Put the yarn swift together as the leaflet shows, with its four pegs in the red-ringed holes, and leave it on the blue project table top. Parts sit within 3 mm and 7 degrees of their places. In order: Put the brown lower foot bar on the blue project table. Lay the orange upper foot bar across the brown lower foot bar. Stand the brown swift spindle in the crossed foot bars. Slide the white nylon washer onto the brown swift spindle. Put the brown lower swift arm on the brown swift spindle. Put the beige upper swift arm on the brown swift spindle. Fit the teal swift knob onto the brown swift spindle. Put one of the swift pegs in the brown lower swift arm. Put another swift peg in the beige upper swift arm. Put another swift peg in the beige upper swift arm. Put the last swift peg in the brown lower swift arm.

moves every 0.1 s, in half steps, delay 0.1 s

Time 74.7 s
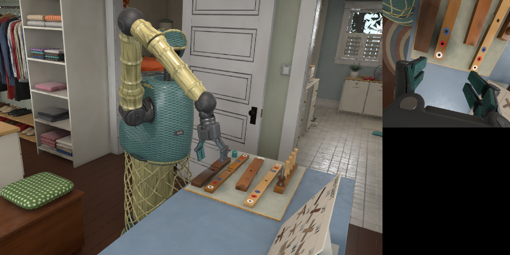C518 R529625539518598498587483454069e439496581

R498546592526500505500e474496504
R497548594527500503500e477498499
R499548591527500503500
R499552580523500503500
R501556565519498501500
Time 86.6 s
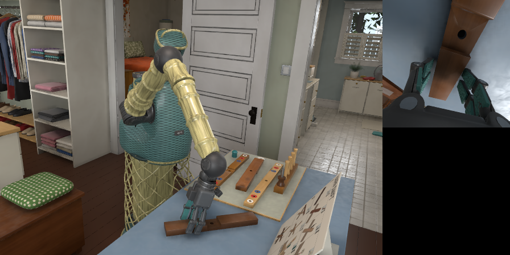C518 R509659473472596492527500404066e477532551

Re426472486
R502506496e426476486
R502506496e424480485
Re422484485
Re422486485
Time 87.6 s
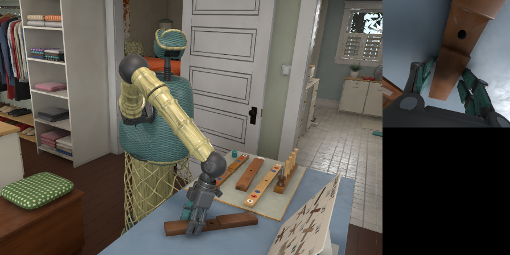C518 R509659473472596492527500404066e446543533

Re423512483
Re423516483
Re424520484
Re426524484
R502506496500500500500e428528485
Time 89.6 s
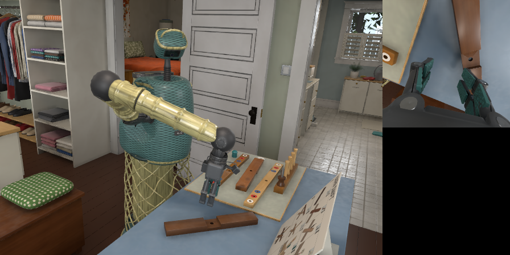C518 R527643498488599503467499406066e427553525

R540500549498538490500e485460520
R540500549496536490500e488456523
R541500552495536491500e490456524
R539500551495538491500e495454526
R539500551493538491500e500448530
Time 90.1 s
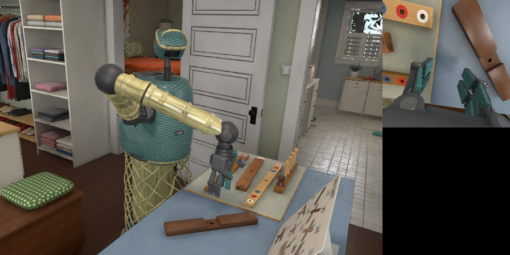C518 R538643513498600501436500424066e431546529

R539500551492536492500e506446533
R539498551494536493500
R540500549494536493500
R540500549492536494500
R539500551491538496500e530434552
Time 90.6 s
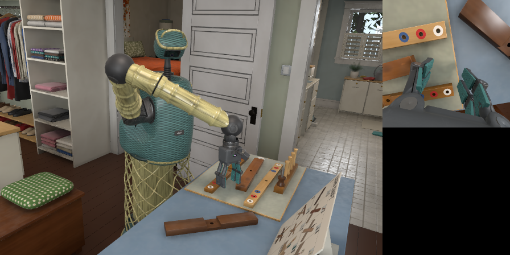C518 R548642528504600494413500451066e442535537

R539498551491538496500e534436553
R538500549491536496500e538436559
R538500549491536496500e545434569
R539500551490536498500e551436575
R539498551490536498500e552438578
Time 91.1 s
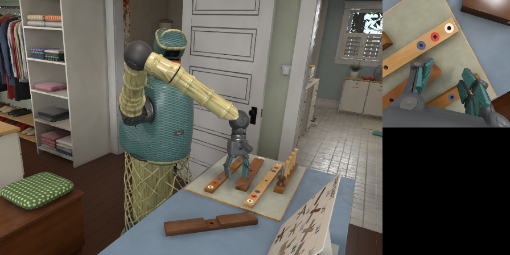C518 R558641542503599483401500485066e459524550

R537498550489538500500e555442581
R537500550491538501500
R539500551491536501500
R539500551490536502500
R538506549490536502500e555466586
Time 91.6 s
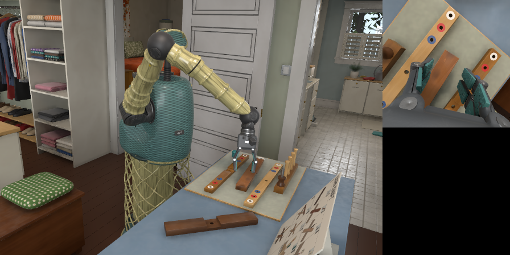C518 R568641557495596474402500521066e480516569

R535516545492532503500e551476575
R523530529495522502500e537484557
R512538514497510501500e520488535
R506530502
R503514499
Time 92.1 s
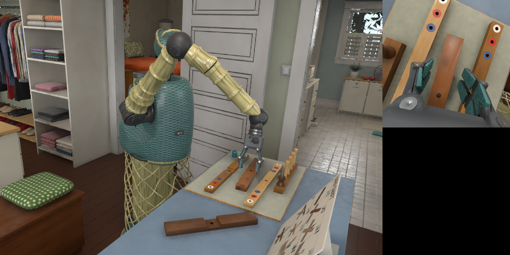C518 R574646566486595471409500541066e493518577

hold
R503502499
hold
hold
R499518497500502500500
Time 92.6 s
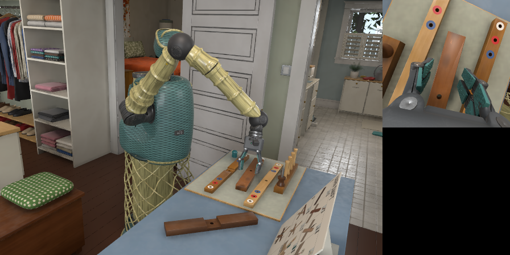C518 R575647566487595471409500541066e493518577

R499532497
R501542498
R501540498e501492513
R501528498
R503516499
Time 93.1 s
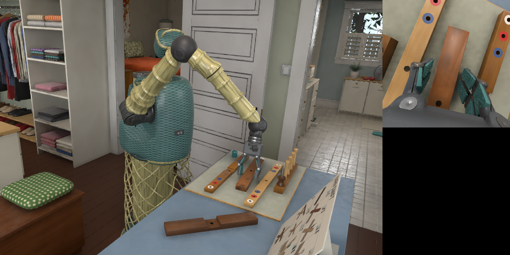C518 R574655566486595471409500542066e497522577

hold
hold
R501502498501500498460
R501502498501500498460
R503502499500500500460
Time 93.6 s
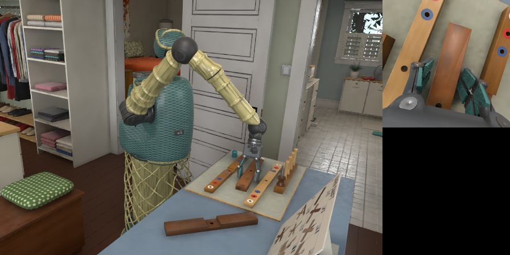C518 R574656566487595471409501542052e497522577

R503504497500500500490
R503502497500500500490
R503502499500500500490
hold
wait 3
R500484494
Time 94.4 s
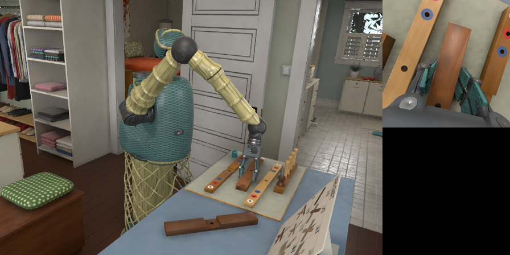C518 R574656566487595471409500542050e497522577

R497468486500498500500
R485462459500492500500e440460494
R472468427502486501500
R464480405503482499500
R460490399502482501500e419478466
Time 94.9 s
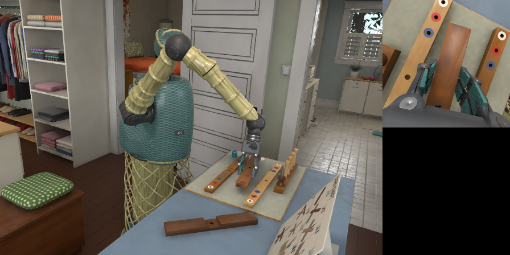C518 R569648554489595470406500534050e485519570

R459494401500482500500e418484463
R461496397500480500500e418486463
R461496397500480500500e417488465
R460496399500480500500e417490470
R460496399500480500500e417492472
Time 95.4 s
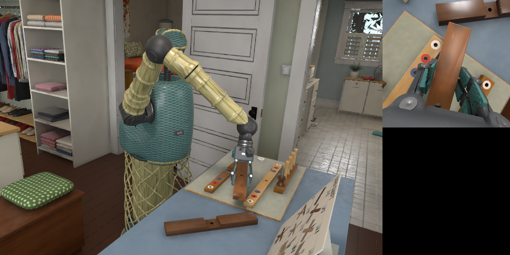C518 R558646526495595468401500515050e467523554

R462494399500482500500e415496471
R461494397500482500500
R460498399500480500500
R460496399500480500500e415504475
R459494401500482500500e414510473
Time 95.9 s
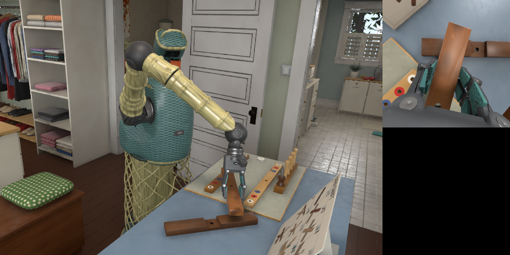C518 R546644498501595468400500495050e449530542

R460496399502482501500
R462496399500480500500
R464502405500482500500e427516482
R465512412500484500500e434520481
R476528433500488500500
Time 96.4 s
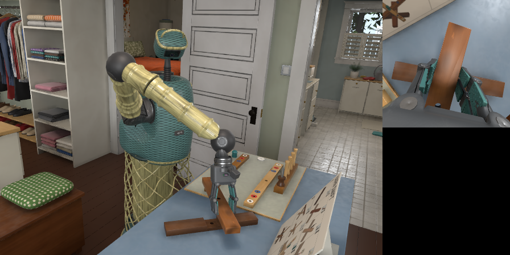C518 R535643471507595469403500477050e435542532

R488538462500494500500
R497532486
R502518496500500500500
R503510499
R503508499
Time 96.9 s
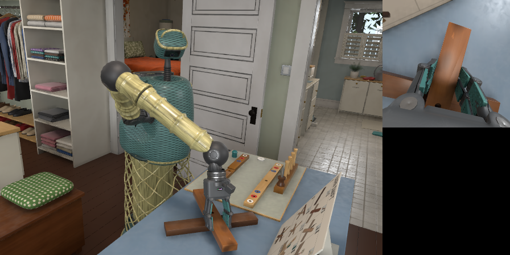C518 R532650464509595469404500473050e434546529

R503506499
R503504499
hold
hold
R503508499
R504514500
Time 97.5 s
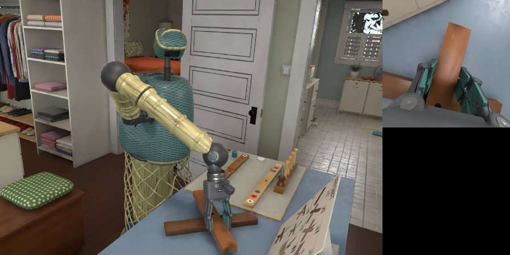C518 R532651464509595469404500473050e435546529

R504516500
R503516499
R501514498
R502512496e475482509
R503510497
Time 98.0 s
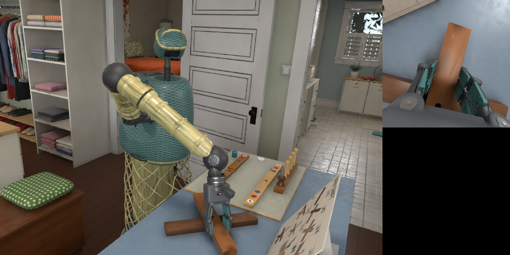C518 R532655464509595469404500473050e436548528

R503512499
hold
hold
hold
R501508498
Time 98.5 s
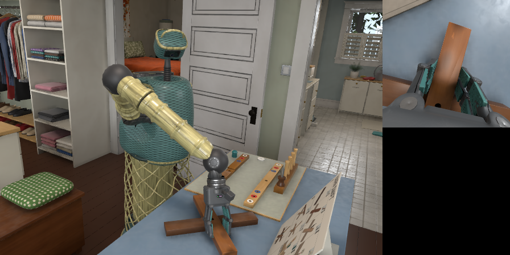C518 R532657464509595469404500473050e436549528

R501512498
R501512498
R503508499500500500516
hold
hold
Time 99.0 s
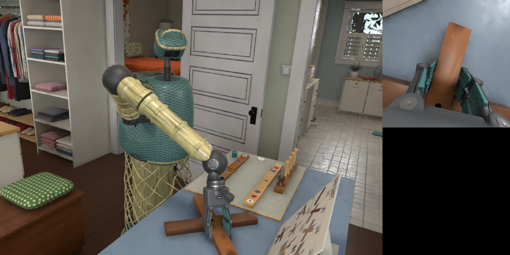C518 R532659465509595469404501473066e436549528

R502504496
hold
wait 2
R503484497
R504462500502498501500
R514440512500496500500e463448526
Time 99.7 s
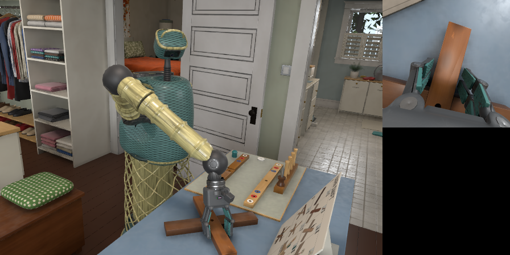C518 R532656464509595469404500473066e436547529

R530428526500492500500e467442532
R550440547500486500500e483444534
R566460565499482502500e497448533
R573474574499478502500e507452531
R575476575500478500500e508454532
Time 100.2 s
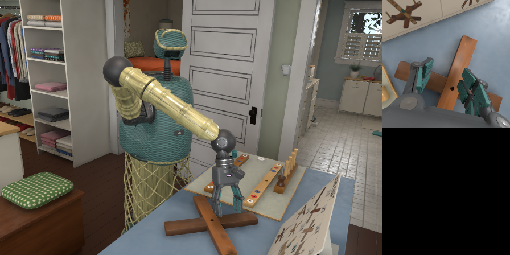C518 R544640477513594470408500461066e439540533

R574476577501478498500e511456531
R575476575500478500500e511458531
R575478575500478500500e514462530
R575480575501478498486e514464530
R574478577501478498500e518464529
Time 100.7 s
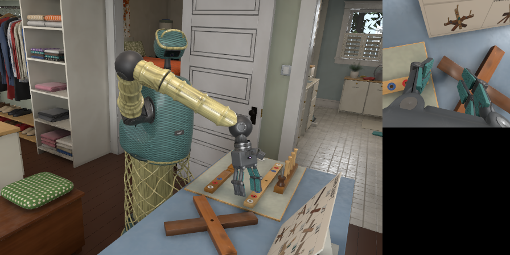C518 R564633499519594472418500442066e449536538

R574476577500480500500e520466530
R576476577500478500500e522468531
R575478575501478498500e522468531
R573478574501478498500e524470532
R573478574500478500500e526472531
